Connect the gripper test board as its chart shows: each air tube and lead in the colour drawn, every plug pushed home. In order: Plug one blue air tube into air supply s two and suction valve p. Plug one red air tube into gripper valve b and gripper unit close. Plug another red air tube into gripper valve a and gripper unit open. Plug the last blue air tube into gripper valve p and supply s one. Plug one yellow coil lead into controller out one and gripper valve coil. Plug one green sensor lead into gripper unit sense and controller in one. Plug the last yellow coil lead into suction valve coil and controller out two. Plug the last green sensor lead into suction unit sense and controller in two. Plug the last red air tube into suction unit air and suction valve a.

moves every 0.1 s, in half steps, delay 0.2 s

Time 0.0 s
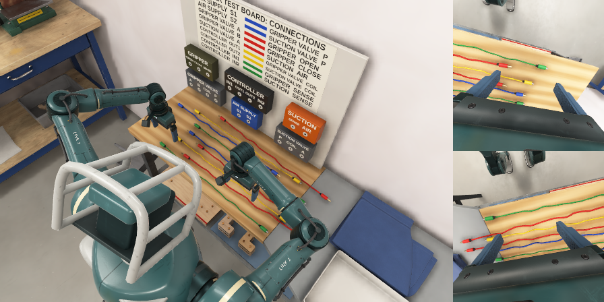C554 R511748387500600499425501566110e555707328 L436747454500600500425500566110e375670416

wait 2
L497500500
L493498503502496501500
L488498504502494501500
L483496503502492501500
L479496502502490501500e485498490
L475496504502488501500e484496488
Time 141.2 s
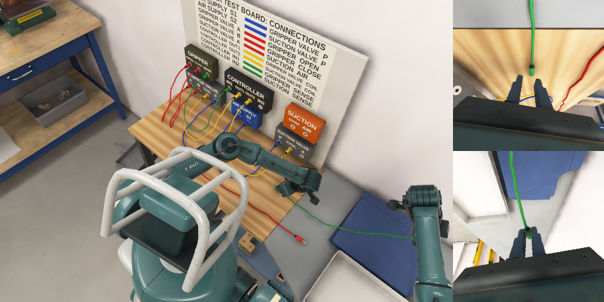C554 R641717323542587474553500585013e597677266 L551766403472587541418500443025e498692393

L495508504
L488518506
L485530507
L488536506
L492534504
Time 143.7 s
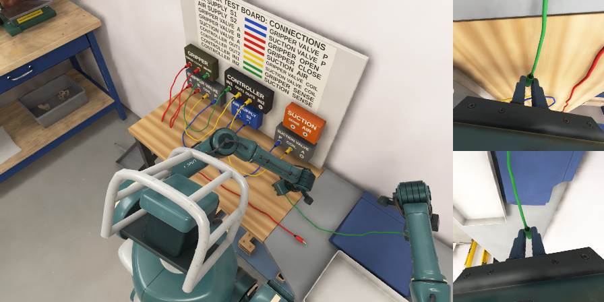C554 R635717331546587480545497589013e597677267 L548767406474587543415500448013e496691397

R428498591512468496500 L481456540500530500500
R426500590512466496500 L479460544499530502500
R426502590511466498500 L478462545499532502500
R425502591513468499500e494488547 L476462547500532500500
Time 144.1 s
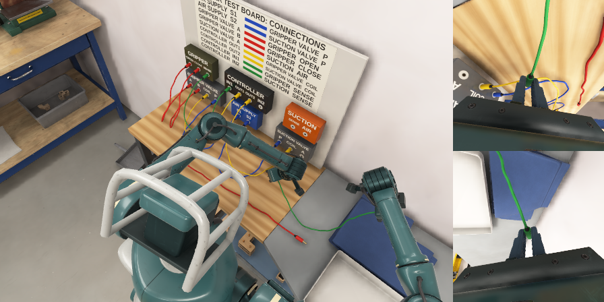C554 R620716350551586499522488597013e597675274 L544757414484587547406501466013e488682404

R425504591513468499500 L476462547500532500500
R426504590513466499500 L477462550502532501500e441466527
R428508591513466502500 L478464548500532500500e441468524
R428510591513468502500 L478464548500532500500
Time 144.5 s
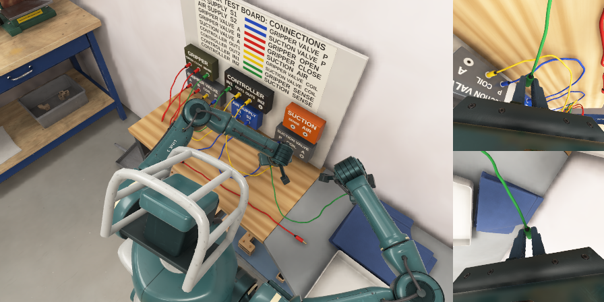C554 R604717369550585519499479598013e596673284 L539749424495587550401500490013e476675411

R425510591513468502500 L477466550499532502500
R425512591512468504500 L477466550500532500500
R425512591512468504500 L477466550500532500500
R425512591512468504500 L478464548500532500500
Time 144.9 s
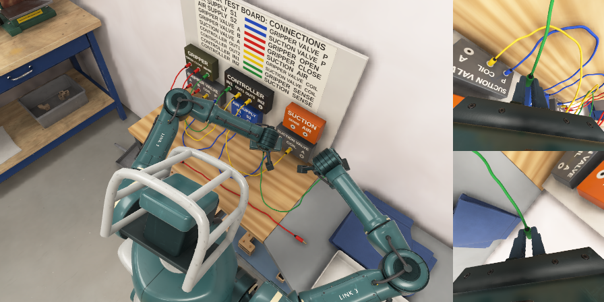C554 R588719388542583537476470592013e593674296 L534742434507587549401500514013e463669416

R425512591512466504500 L478466548500532500500
R426514590511466505500 L478466548500532500500
R426514590511468508500 L480468549500532500500e444496507
R426512590511468508500 L480468549500532500500
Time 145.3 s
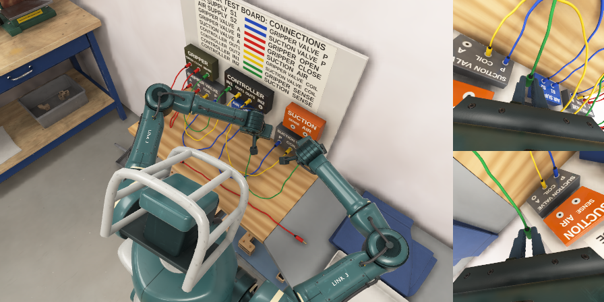C554 R572722407529580552456462582013e589677309 L529735444518587546407500536013e448668420

R432514589510468507500 L482470549502532501500
R440516587510470507500 L487474550500532500500
R460516577508474506500 L496486547500526500500
R483516559507482505500 L505496541500518500500
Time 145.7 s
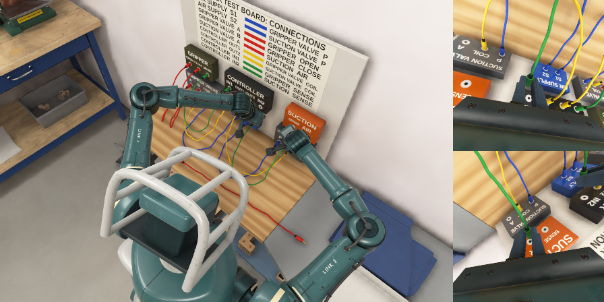C554 R556725426511577562441454567013e582683321 L525728455529586541418500557013e437668421

R497510532505490503500 L508498523502510501500
hold
R503498500
hold
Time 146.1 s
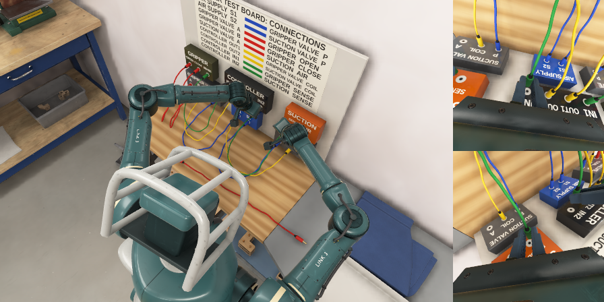C554 R552728437501575566436450558013e576688329 L525727462533587538425500567013e435671422

hold
hold
hold
R512506504497502500500 L504502515496500502500
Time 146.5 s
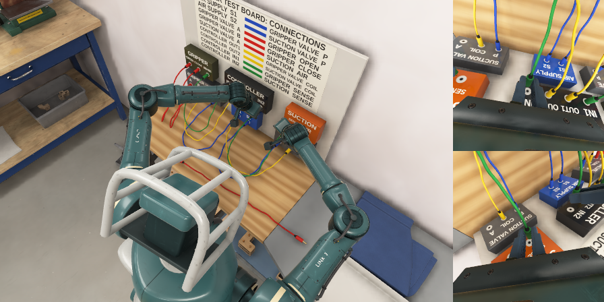C554 R552728436501575566436450558013e576688329 L525727462533586538425500566013e435671422

R521510508496502502500 L507504527
R522510511 L510504527496500502500
R515504510 L510502517
R507500510 L510498510
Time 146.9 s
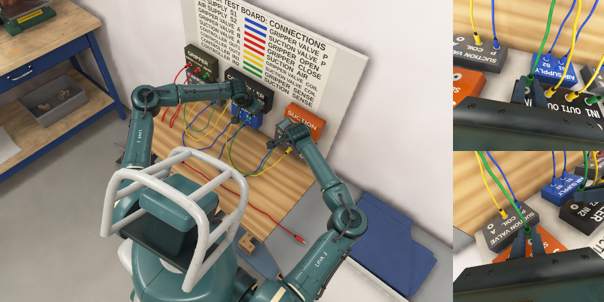C554 R555729438501576565437450559013e576689329 L526727465532588536425500566013e437672423

R507500510 L509498509
R509500509500502500500 L509500509
R509500509 L509502509
R507500507 L507500507
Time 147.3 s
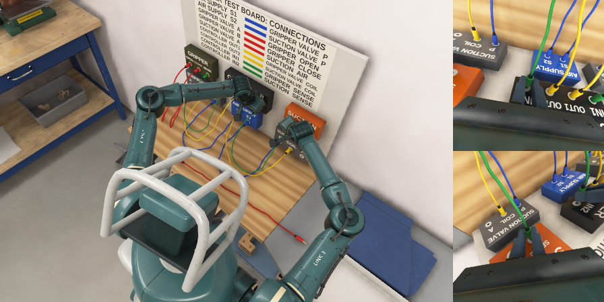C554 R557729440501576565437450559013e575690331 L528727467532588536425500566013e440673423

R507500507 L505500506
hold
hold
hold
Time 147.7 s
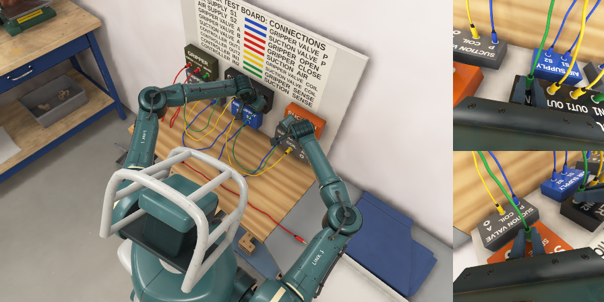C554 R558729441501576565437450560013e573690332 L529727469532588536425500566013e442673423

R511502508 L509500509
R517502514 L512500514
R520504517 L516500516
R519504518 L516502516
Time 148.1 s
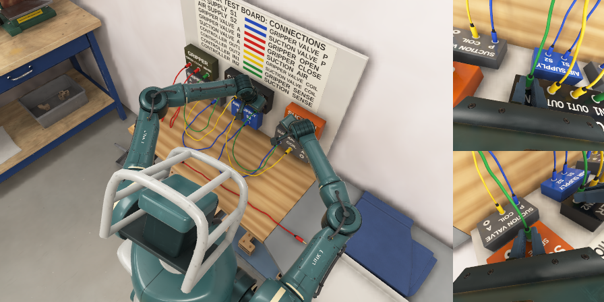C554 R558729441501576564437450560013e573690332 L529727469531588535425500566013e443674423

R515504513 L514502515
hold
hold
R513504512 L509502509
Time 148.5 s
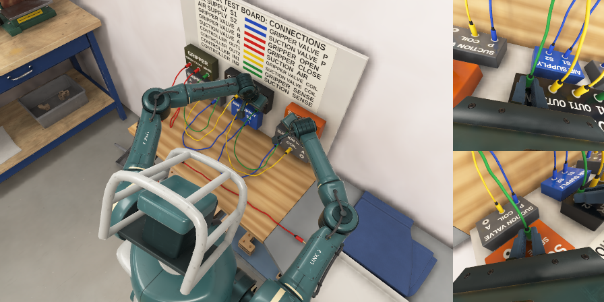C554 R559729442500577564437450560013e572691333 L530727470531588535425500566013e445674423

R508504506 L505502503e492490497
R501504498 L498500499
L500500497
R501502498 L500500497
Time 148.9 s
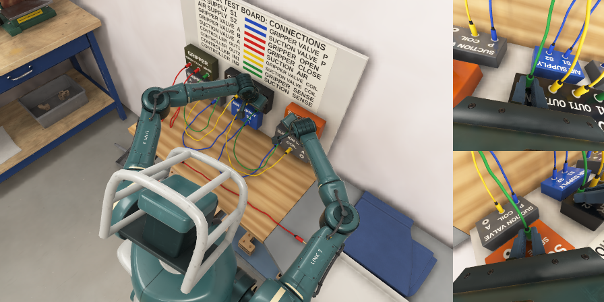C554 R559729442501576565437450559013e572690333 L530727470532588535425500566013e445674423

hold
hold
R501502498500500500514 L500500497500500500515
R501502498500500500511 L500500497500500500511
hold
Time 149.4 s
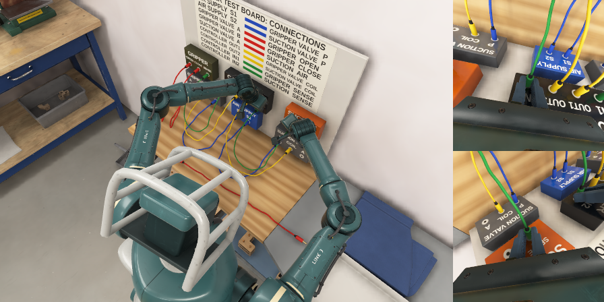C554 R559729442501576565437450559013e573690332 L530727470532588536425500566013e444673423

hold
hold
hold
hold
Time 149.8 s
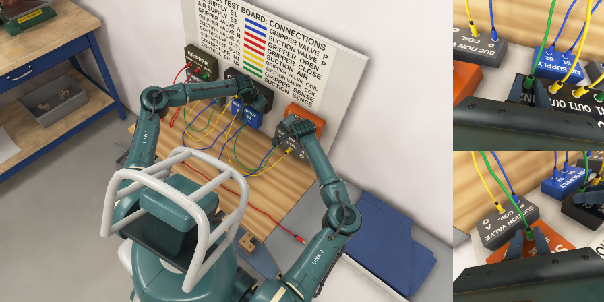C554 R559729442501576565437450559024e573690332 L530727470532588536425500566024e444673422

R500482483 L491478491
R498464464498504499500 L480460483500498500500
R499464440495514497500 L459458471500486500500
R496480426492524494500 L441476465500472500500
R500500424490530493500 L433498467502464501500e451476492
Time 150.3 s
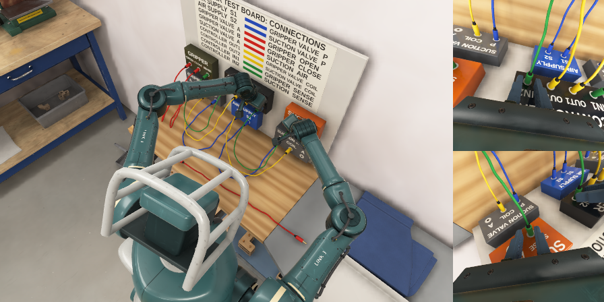C554 R559726438502576565438450560024e576688329 L528723468532588536425500566024e441671422

R501516427490534493500 L432514471502462501500e457482491
R502526428490534493500e508474481 L434524472500462500500e460492494
R501530430489534492500 L433530474500462500500e461500497
R499532428487534494500 L431532473500462500500e465502497
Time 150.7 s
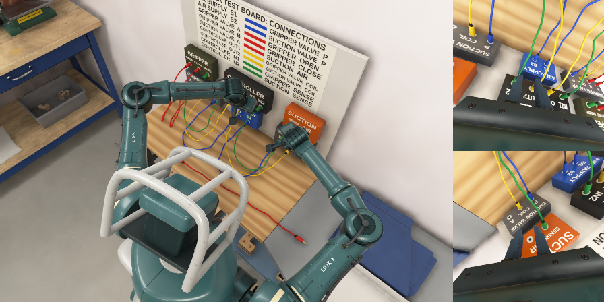C554 R559724423518579558449457574024e581681322 L516721461523587543412500547024e431666421

R499536428486534495500 L431536473499462502500
R501538430486534495500 L433536474500462500500e468524504
R501538430488534496500 L433538477500462500500e467530506
R498538430487534498500 L433540477500464500500
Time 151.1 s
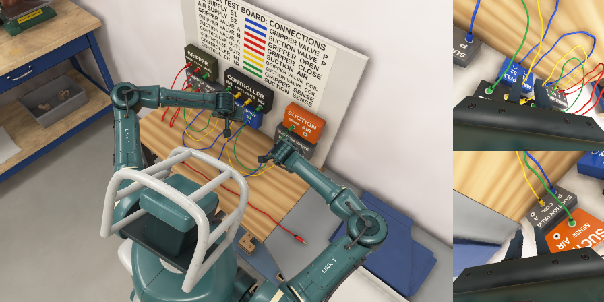C554 R559731408535582545467465588024e582678320 L501728455510587548402500521024e423667420

R501540430487534498500 L433542477500464500500
R501542430487534498500 L434542475500462500500e472532502
R499542428486534500500 L431542476499462502500e472536502
R501540430486532500500 L433542477499462502500
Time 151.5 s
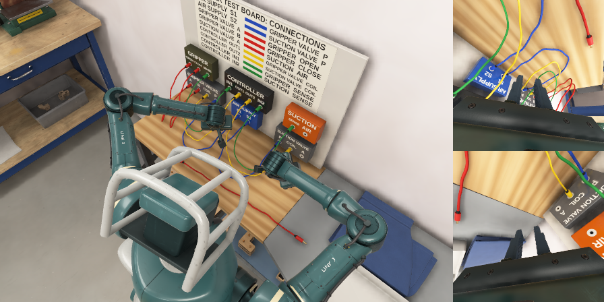C554 R560739393546584528489474596024e582678320 L487736450497587549400500494024e416672420

R501540430487532501500 L435542478500462500500
R501542430486534502500 L436544476500462500500
R502542432486534502500 L436544479502464501500
R500542434486534502500 L436546479500464503500e473534496
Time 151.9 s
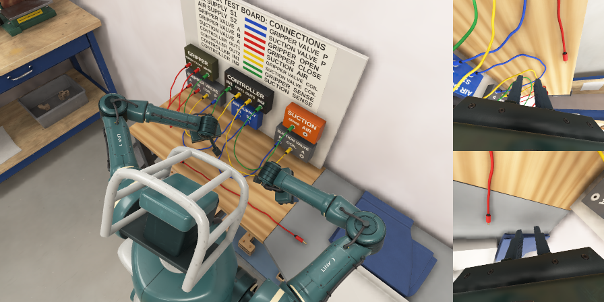C554 R560747378551586508513483598024e583682320 L473746444484587546406500467024e410679420

R500542434488534504500e503504495 L438546480500462500500
R504544436489532505500e507502490 L441548480500462500500
R505546442489530505500 L444548485500466500500
R506550453489524505500 L457548491500474500500
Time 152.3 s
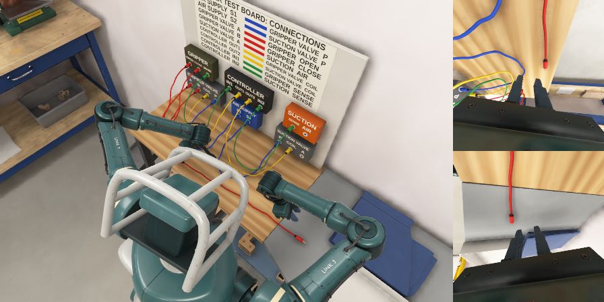C554 R560756363549586487537493593024e584686319 L460755440471587540418500442024e404685419

R508544469492518504500 L471544496500480500500e490530497
R504526483 L484528498
hold
L500500500500500500500
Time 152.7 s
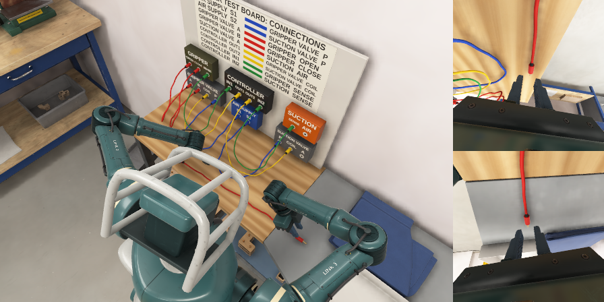C554 R561766353543586473553500585024e586691317 L450765438464587534432500427024e401690418

hold
R502502501 L500502500
R504510501 L496510502
R510520497 L494520505500498500500
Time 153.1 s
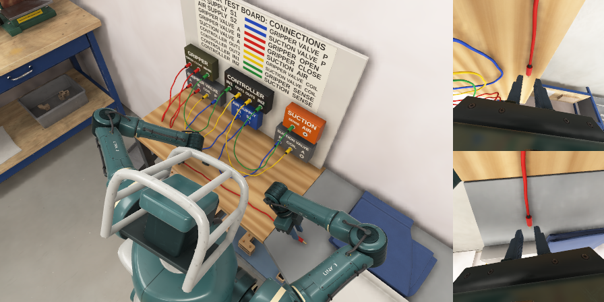C554 R562767353542586472554500584024e586691317 L449766438463587533433500426024e400692418

R512530496502500501500 L490530507
R512536496 L493536507
R507534497 L495536504
R503528500e500510503 L499528502e503518502
